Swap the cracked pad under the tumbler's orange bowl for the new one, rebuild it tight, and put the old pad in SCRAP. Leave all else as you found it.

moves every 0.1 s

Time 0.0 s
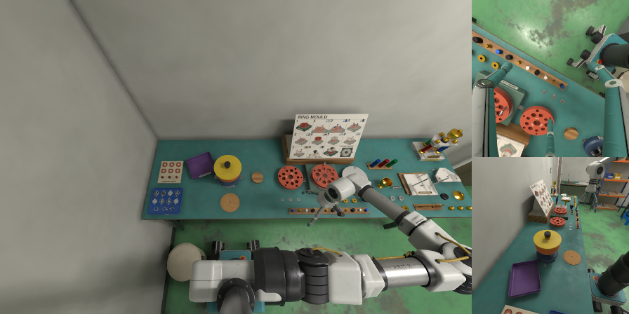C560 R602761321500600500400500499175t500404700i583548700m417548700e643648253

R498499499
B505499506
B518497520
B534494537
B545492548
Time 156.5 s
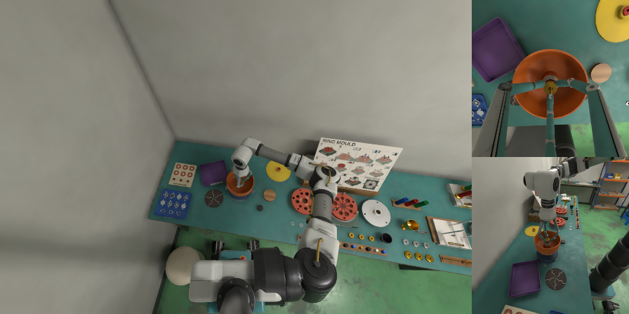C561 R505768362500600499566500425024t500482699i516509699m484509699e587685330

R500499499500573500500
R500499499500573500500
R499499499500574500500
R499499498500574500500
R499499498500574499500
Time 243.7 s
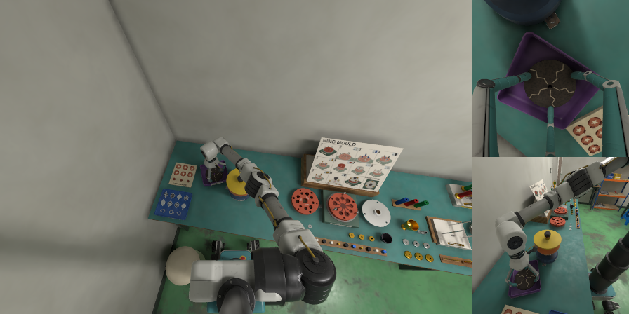C561 R463800389500600500403500474097t500447699i548529700m452528699e523698329

Rt500496501i498498500m501499500
Rt500490501i506503500m493504500
R500499498t500489500i508504500m492505500
R501498498t500490500i509505500m490506500
R500490498t500497500i504502500m496502500
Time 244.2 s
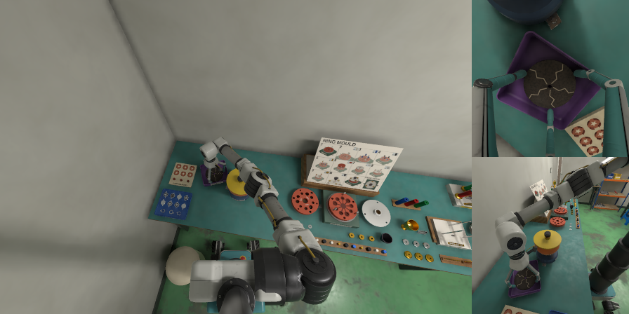C561 R463800389500600500404500472117t500435700i556532700m444532700e522698328

R500478498500499500500t500501500i500501500m499500500
R499462495500498500500i499499500m502499500
R498449491500497500500
R497440485500496500500i499499500
R496436479500496500500
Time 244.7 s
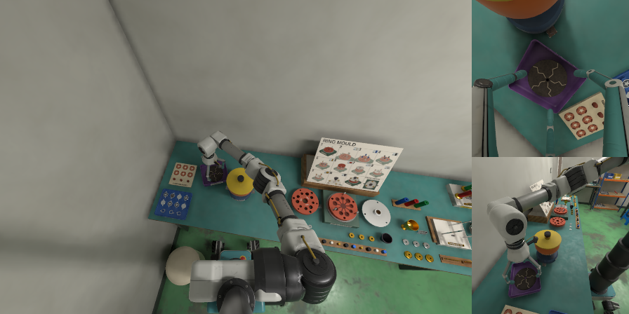C561 R462782386500600500405500469115t500436700i556532700m445532700e532696332

R496435473500495500500
R495436468499495499500e521489507
R494440466499495499500
R494446465499495499500
R495456471499495499500
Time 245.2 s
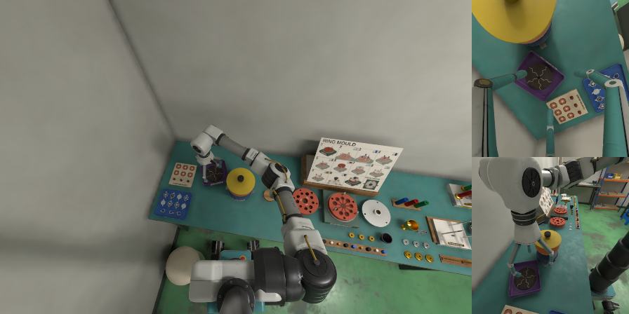C561 R460758374500600501407500462115t500436700i555532700m445532700e541691335

R496467477499495500500
R497481486
R498490493
hold
hold
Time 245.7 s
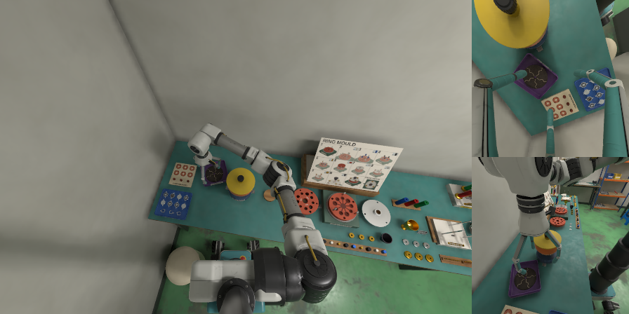C561 R460751369500600500409500459115t500436700i555532700m445532700e542689336

hold
hold
hold
hold
hold
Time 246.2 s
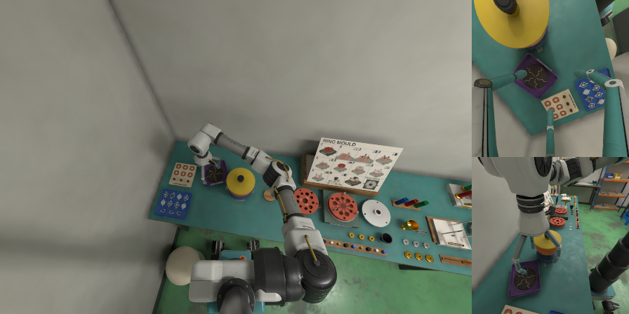C561 R460751369500600500409500459115t500436700i555532700m445532700e542689336

hold
hold
hold
hold
hold
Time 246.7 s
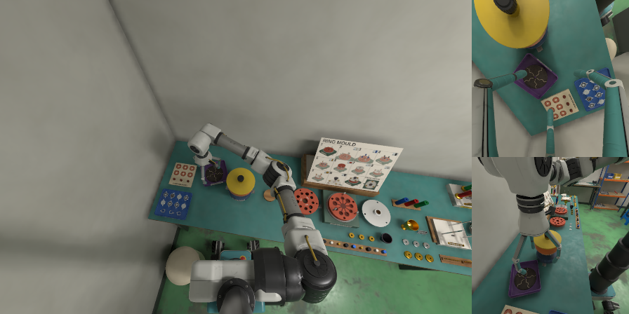C561 R460751369500600500409500459115t500436700i555532700m445532700e542689336

done
